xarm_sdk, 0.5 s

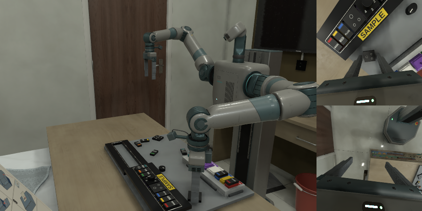R 383 -501 256, 0 0 -100, 0 100 0, 128. L 620 492 35, -1 0 -100, -56 -83 1, 56. Base. Camera 1018 1086 545, -39 -88 -28, -92 40 1
right.set_servo_cartesian([383.1, -500.9, 255.6, 179.9, -0.1, 180.0])
right.set_gripper_position(850)
left.set_servo_cartesian([619.7, 492.5, 35.4, 179.6, 0.1, -33.7])
left.set_gripper_position(374)
base.move(0.0, 0.0, 0.0)

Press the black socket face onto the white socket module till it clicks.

right.set_servo_cartesian([383.1, -500.9, 255.5, 179.9, -0.1, 180.0])
left.set_servo_cartesian([619.4, 492.6, 28.4, 179.7, -0.5, -33.7])
left.set_gripper_position(208)
base.move(0.0, 0.1, 0.0)
